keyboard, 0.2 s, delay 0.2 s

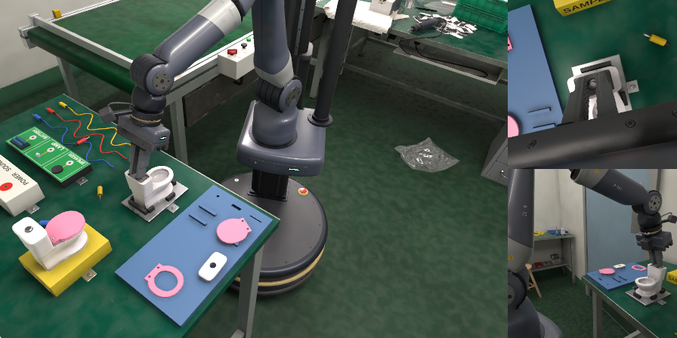R -231 587 585, -21 93 -31, -83 0 56, 12. Base. Camera 1513, 4 69 72, 100 -6 0

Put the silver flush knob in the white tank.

> z12
